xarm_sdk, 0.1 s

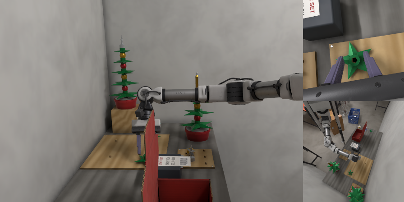R 788 226 44, -36 35 -86, 69 72 0, 44. Base. Camera -64 919 512, 74 -63 -24, -66 -75 -4
arm.set_servo_cartesian([788.2, 225.7, 44.0, 179.7, -30.3, 136.4])
arm.set_gripper_position(340)
base.move(0.0, 0.0, 0.0)

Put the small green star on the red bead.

arm.set_servo_cartesian([788.2, 225.7, 38.0, 179.7, -30.3, 136.4])
base.move(0.1, 0.0, 0.0)
